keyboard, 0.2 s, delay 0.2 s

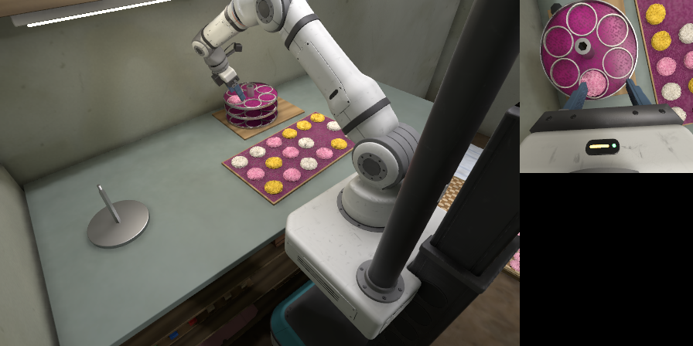R -107 518 1037, 36 91 23, 53 1 -85, 72. Base. Camera 1469, -3 67 74, 100 4 0

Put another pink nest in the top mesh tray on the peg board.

> d10 f12 s46 q5
